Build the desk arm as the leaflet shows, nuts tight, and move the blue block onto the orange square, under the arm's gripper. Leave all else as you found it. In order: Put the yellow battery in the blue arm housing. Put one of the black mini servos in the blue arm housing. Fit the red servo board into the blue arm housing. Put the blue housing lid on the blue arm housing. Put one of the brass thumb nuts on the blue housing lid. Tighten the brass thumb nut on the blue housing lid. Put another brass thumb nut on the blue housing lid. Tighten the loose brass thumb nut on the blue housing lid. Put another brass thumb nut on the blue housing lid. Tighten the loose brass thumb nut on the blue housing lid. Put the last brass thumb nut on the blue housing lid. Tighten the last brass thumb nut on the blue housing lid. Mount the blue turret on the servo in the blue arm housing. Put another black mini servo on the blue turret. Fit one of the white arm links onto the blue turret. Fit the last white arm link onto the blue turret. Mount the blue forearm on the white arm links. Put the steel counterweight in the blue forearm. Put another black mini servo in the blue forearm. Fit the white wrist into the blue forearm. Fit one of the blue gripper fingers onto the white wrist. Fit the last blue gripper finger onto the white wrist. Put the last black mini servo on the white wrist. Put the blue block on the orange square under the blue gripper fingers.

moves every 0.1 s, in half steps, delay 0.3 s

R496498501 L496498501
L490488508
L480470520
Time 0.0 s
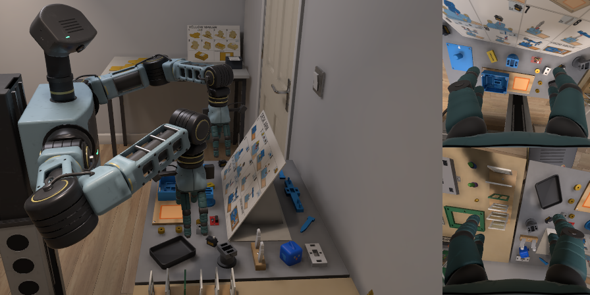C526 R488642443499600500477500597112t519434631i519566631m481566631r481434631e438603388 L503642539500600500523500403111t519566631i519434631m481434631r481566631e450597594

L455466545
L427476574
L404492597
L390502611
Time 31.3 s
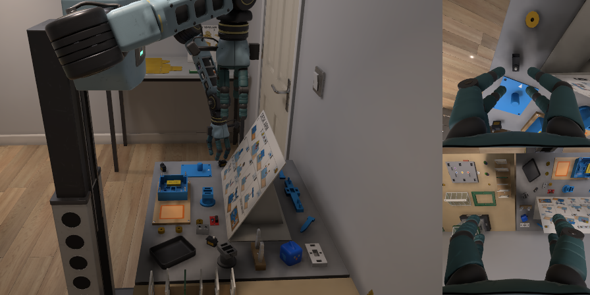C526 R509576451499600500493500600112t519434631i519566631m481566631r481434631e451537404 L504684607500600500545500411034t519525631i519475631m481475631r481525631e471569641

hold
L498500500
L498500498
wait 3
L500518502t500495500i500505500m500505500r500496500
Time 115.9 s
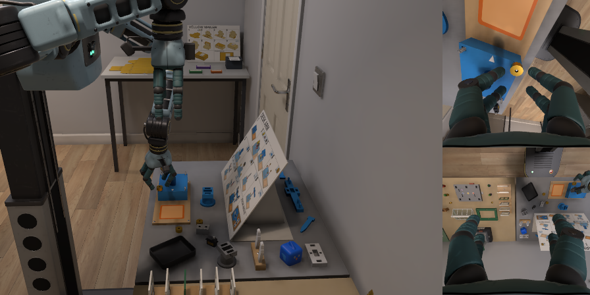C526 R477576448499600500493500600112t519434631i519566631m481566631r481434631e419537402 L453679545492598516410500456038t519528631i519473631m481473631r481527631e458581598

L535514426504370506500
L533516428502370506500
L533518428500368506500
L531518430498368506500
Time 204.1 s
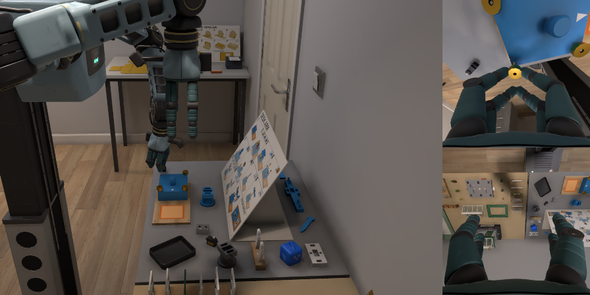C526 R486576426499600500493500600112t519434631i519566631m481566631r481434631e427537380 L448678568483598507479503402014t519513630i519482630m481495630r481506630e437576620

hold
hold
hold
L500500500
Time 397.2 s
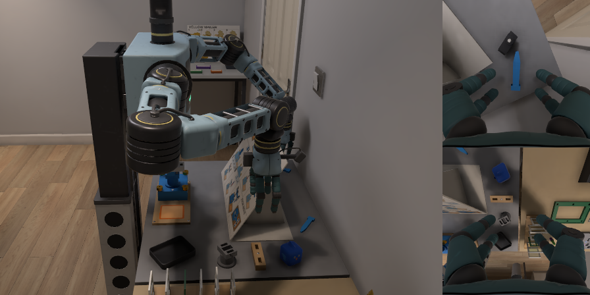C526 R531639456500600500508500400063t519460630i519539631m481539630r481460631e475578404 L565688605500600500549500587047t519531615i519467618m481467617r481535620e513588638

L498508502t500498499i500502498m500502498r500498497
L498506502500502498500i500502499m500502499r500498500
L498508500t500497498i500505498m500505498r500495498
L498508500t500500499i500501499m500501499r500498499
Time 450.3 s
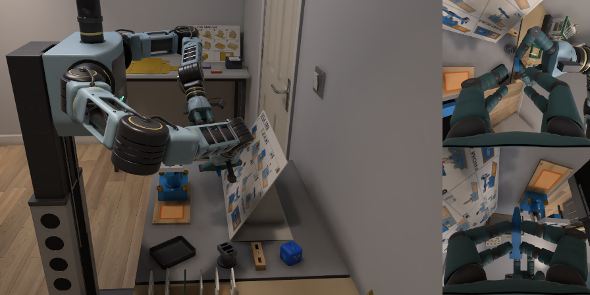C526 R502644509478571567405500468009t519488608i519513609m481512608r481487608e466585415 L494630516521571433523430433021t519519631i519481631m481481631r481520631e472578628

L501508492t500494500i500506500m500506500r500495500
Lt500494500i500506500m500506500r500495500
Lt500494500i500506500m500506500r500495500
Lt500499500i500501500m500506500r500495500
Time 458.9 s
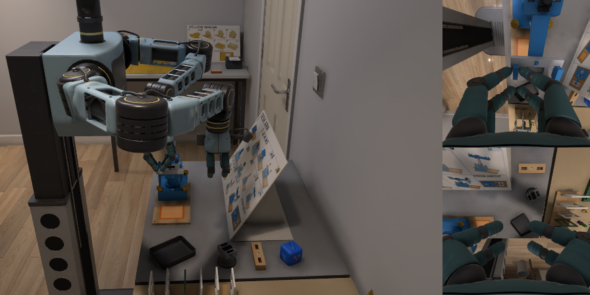C526 R502639483500600500507500400033t519475609i519525609m481525610r481475609e468574416 L459651519496600495600505508015t519515631i519483631m481488631r481513631e485584593

hold
hold
L511476517498500498500t500511500i500491500m500490500r500510500
L530454534494498498500t500513499
L560446564488494497500
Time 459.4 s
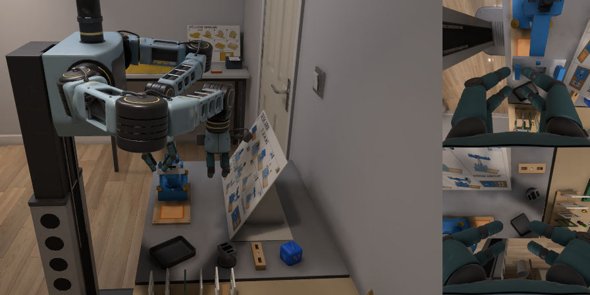C526 R502639483500600500507500400033t519475609i519525609m481525610r481475609e468574416 L459651519496600495600505508016t519516631i519484631m481484631r481516631e485584593

L584450590484492497500t500502500r500504500
L603460609482490497500t500498501
L610464618482488497500
L612466620482488497500
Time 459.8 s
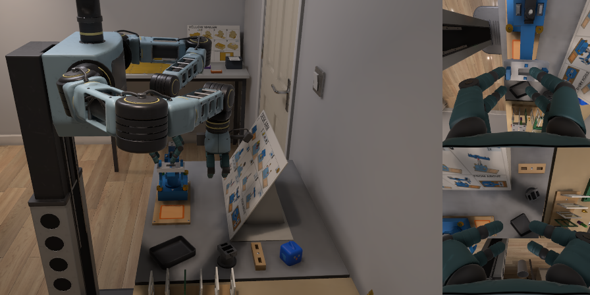C526 R502639483500600500507500400033t519475609i519525609m481525610r481475609e468574416 L466644526497600490599504510037t519528630i519475631m481475631r481525631e482581606

L614466620482488495500
L614466620480488495500
L614466622480486493500
L614466622480486493500
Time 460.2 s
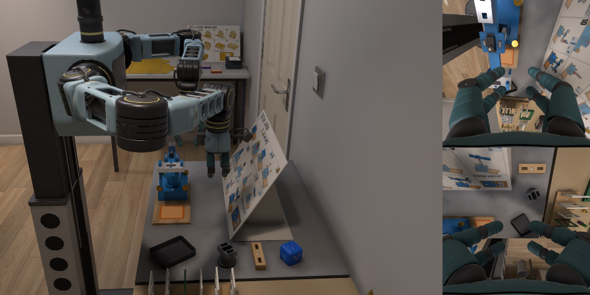C526 R502639484500600500507500400033t519475609i519525609m481525610r481475609e468574416 L484638544499598480599504515035t519526631i519475631m481474631r481525631e470580630

L614466622482486493500e436492552
L614466620482488493500
L614466620482488493500
L614466618483488491500
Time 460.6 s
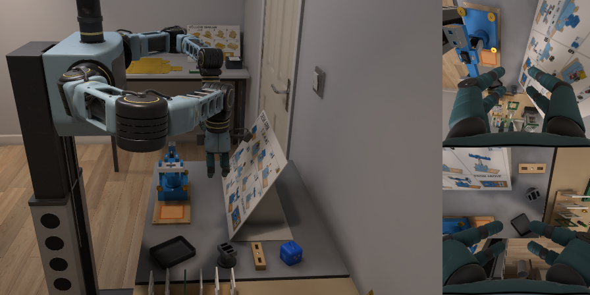C526 R502639484500600500507500400033t519475609i519525609m481525610r481475609e468574416 L502633562504595470598503522035t519526631i519475631m481474631r481525631e457580643

L614466620483486491500
L614468620483486491500
L614470620483486491500
L612480616483486491500
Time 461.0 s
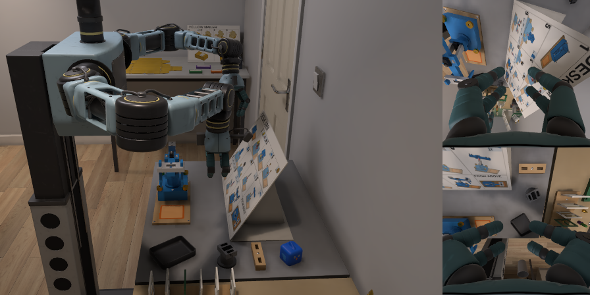C526 R502639484500600500507500400033t519475609i519525609m481525610r481475609e468574416 L520628581509592461596502527035t519526631i519475631m481474631r481525631e452579646

L605500609483486491500
L577550579483488489500
L547604549485488489500
L521644521489490491500
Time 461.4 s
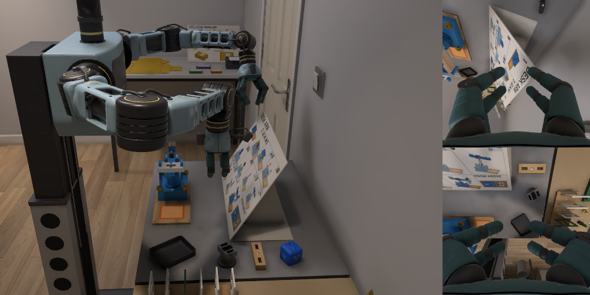C526 R502639484500600500507500400033t519475609i519525609m481525610r481475609e468574416 L536624597515587453594502533035t519526631i519475631m481474631r481525631e454580645

L506662506
L498668498
L496670496
L496662494
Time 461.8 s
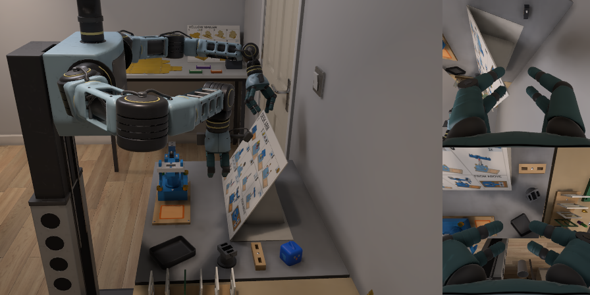C526 R502639484500600500507500400033t519475609i519525609m481525610r481475609e468574416 L545642606521582447592501538035t519526631i519475631m481474631r481526631e457588642

L496646496
L494604496
hold
hold
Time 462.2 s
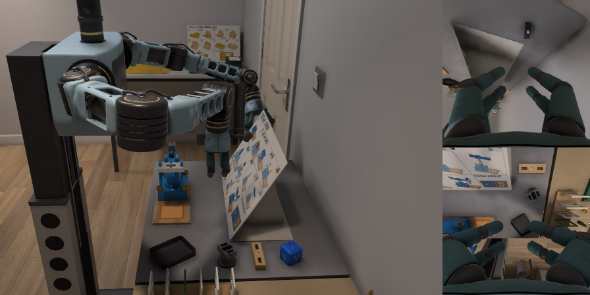C526 R502639484500600500507500400033t519475609i519525609m481525610r481475609e468574416 L545667606522581446592500539035t519526631i519475631m481474631r481526631e459598637

L496506494502500500500
hold
hold
L498500498 B501500500
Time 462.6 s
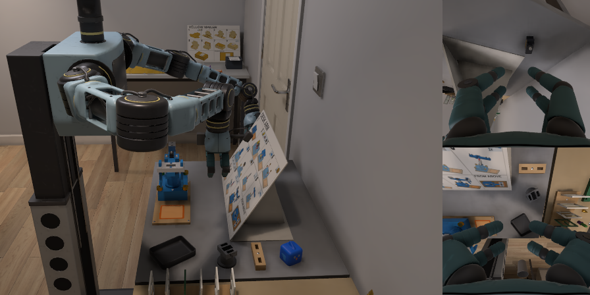C526 R502639484500600500507500400033t519475609i519525609m481525610r481475609e468574416 L544674606522582447592500539035t519526631i519475631m481474631r481526631e460602635

B507501500
B516501499
B521502499
B518502499
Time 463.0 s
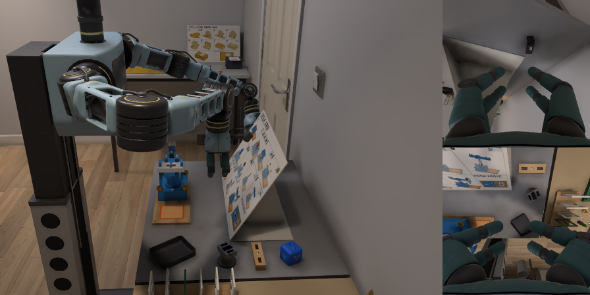C526 R503639484500600500507500400033t519475609i519525609m481525610r481475609e469574416 L545674605522582447592500539035t519526631i519475631m481474631r481526631e461602635

hold
hold
hold
hold
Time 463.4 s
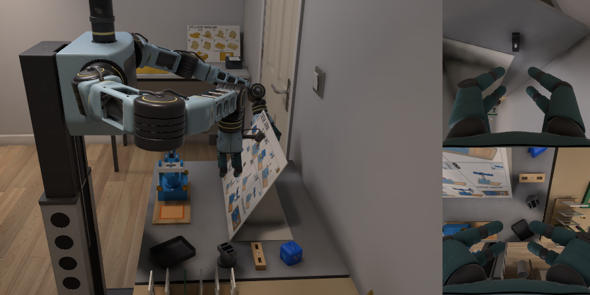C526 R512640485499600500507500400033t519475609i519525609m481525610r481475609e475574417 L554675606521582447592501538035t519526631i519475631m481474631r481526631e468602636

hold
hold
hold
hold
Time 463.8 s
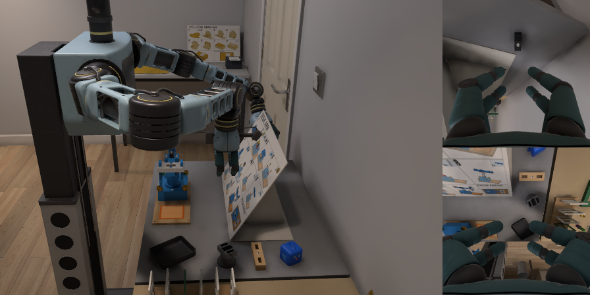C526 R508638484500600500507500400033t519475609i519525609m481525610r481475609e474574417 L551674606522582447592500539035t519526631i519475631m481474631r481526631e467601636

hold
hold
hold
hold
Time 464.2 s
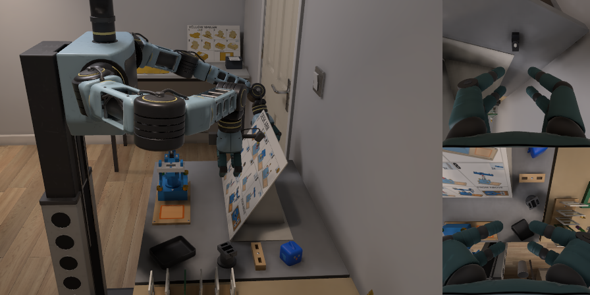C526 R509639485500600500507500400033t519475609i519525609m481525610r481475609e475574417 L552674606522582447592500539035t519526631i519475631m481474631r481526631e468602636

hold
L496526498
L496548498
L496550496
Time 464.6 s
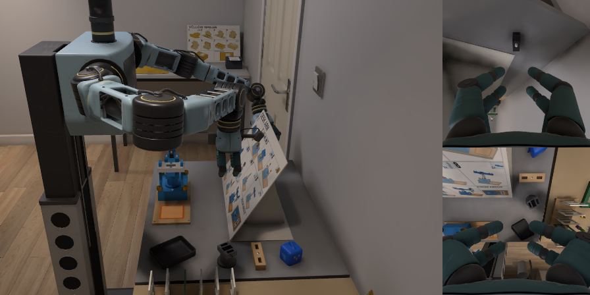C526 R510639485500600500507500400033t519475609i519525609m481525610r481475609e475574417 L552674606522582447592500539035t519526631i519475631m481474631r481526631e468602636

hold
L498514498
hold
hold
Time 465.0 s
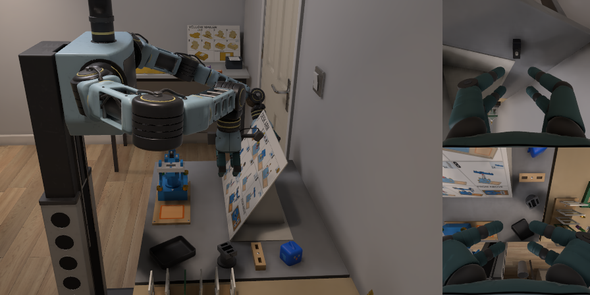C526 R509639485500600500507500400033t519475609i519525609m481525610r481475609e475574417 L552680606522582447592500538035t519526631i519475631m481474631r481526631e469604633

hold
hold
hold
hold
hold
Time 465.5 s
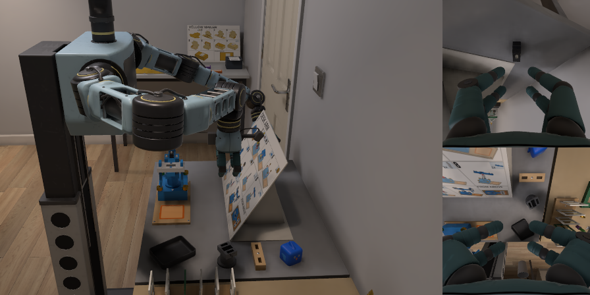C526 R510639485500600500507500400033t519475609i519525609m481525610r481475609e475574417 L552682606522582447592500539035t519526631i519475631m481474631r481526631e469605632

L498496498
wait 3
L496518498t500494500i500505500m500505500r500496500
L496536498
L496548498t500494500i500505500m500505500r500496500
L498544498t500494500i500505500m500505500r500496500
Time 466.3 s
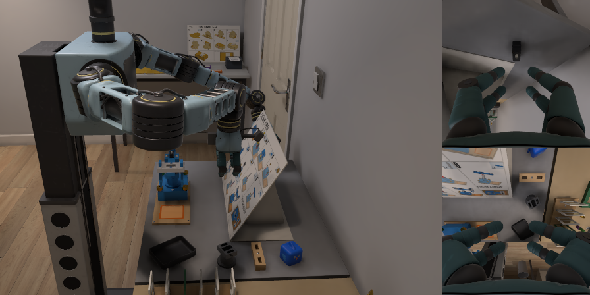C526 R509639485500600500507500400033t519475609i519525609m481525610r481475609e475574417 L552682606522582447592500539033t519525631i519475631m481475631r481525631e469605632

L498530500t500494500i500505500m500505500r500496500
Lt500494500i500505500m500505500r500496500
Lt500494500i500505500m500505500r500496500
Lt500494500i500505500m500505500r500496500
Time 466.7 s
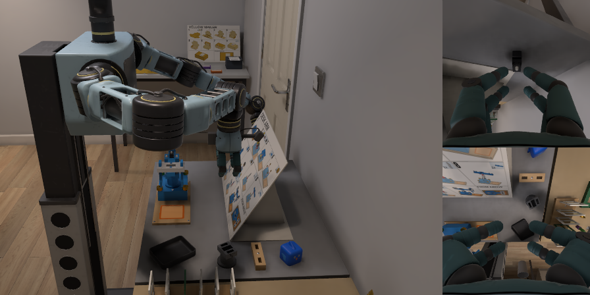C526 R510639485500600500507500400033t519475609i519525609m481525610r481475609e475574417 L552689605522582447592500538019t519517631i519482631m481481631r481520631e471609627

Lt500496500i500505500m500505500r500496500
Lt500500499i500500499m500505500r500496500
Li500500499m500505500r500496500
Lm500505500r500496500
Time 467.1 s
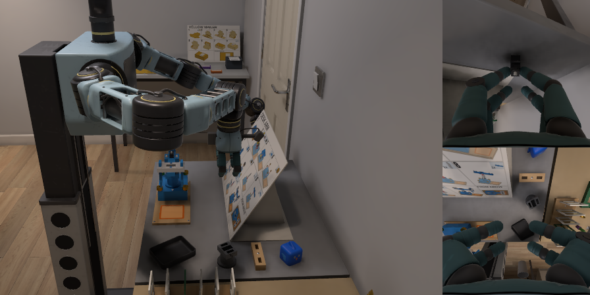C526 R509639485500600500507500400033t519475609i519525609m481525610r481475609e475574417 L552690606522582447592500539011t519512632i519485632m481487631r481516631e472609627

Lm500505500r500499500
Lm500503500
Lt500494498i500510497m500508496r500492497
Lt500487495i500519492m500516491r500482492
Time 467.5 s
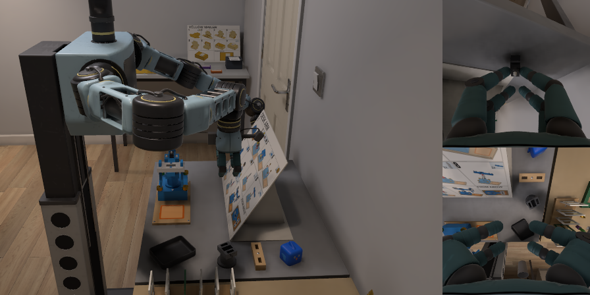C526 R510639485500600500507500400033t519475609i519525609m481525610r481475609e475574417 L552690605522582447592500539012t519513631i519484631m481493631r481512631e472609627

Lt500483492i500525487m500521486r500477487
Li500524488
Li500525488m500520488
Lr500480489
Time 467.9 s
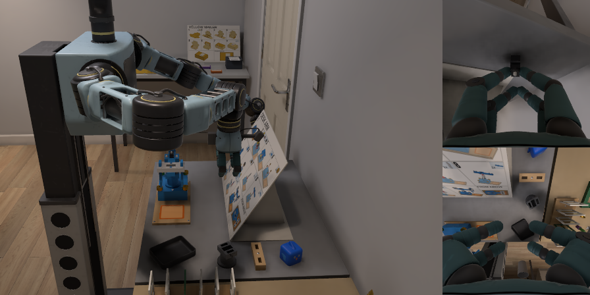C526 R509639485500600500507500400033t519475609i519525609m481525610r481475609e475574417 L552690605522582447592500539008t519510630i519486630m481497629r481508629e472609627

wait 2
L498458498500506500500
L498414498500512500500
L500370500500524500500
L498346500500534500500
L498332500500542500500
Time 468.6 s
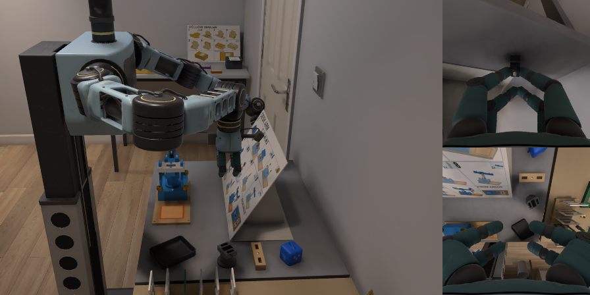C526 R510639485500600500507500400033t519475609i519525609m481525610r481475609e475574417 L552687605521582447593500538008t519510630i519486631m481497629r481507629e471607629

L498326500500546502500
L498324500500548502500
L498324498498548502500
L496322498498548502500
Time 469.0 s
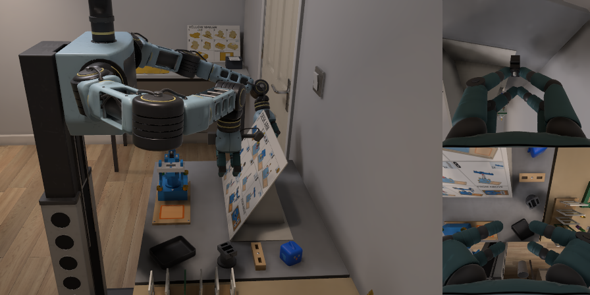C526 R509639485500600500507500400033t519475609i519525609m481525610r481475609e475574417 L552665605513582444598499521008t519510630i519486631m481497629r481507629e472597634

L491326491498548502500
L474336474500550502500
L449356453500550502500
L421394425500548502500
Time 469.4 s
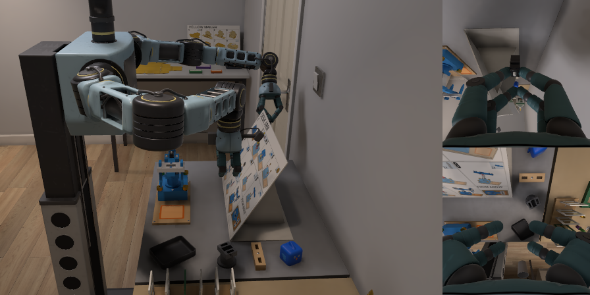C526 R510639485500600500507500400033t519475609i519525609m481525610r481475609e475574417 L552638606498582443600500497008t519510630i519486631m481497629r481507629e477586631

L396434405500548502500
L379470390500548502500e465500540
L371490383500548502500e468502534
L369502381500548502500
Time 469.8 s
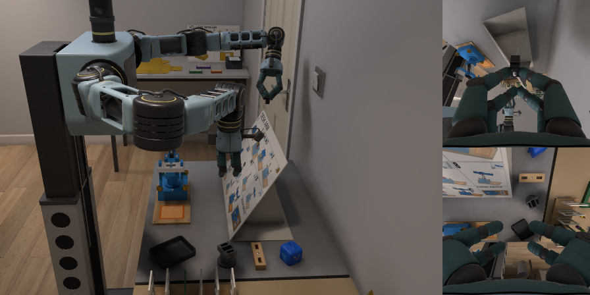C526 R510639485500600500507500400033t519475609i519525609m481525610r481475609e475574417 L545617598484582445596500472008t519510630i519486631m481497629r481507629e476580633

L370504379498548502500
L370506379498548504500
L370506379498548504500
L370508379498548504500
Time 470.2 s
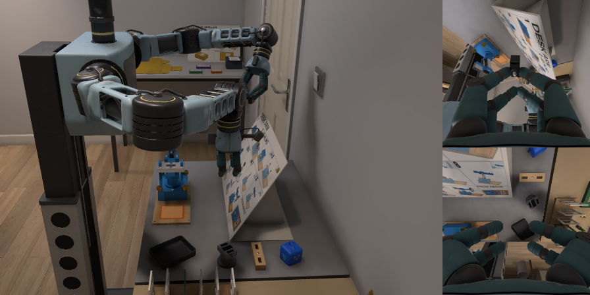C526 R509639485500600500507500400033t519475609i519525609m481525610r481475609e475574417 L526615581471583452586500449008t519510630i519486631m481497629r481507629e472580638

L370508379498548502500
L370506379498548502500
L370506379500548502500
L370506379500548502500
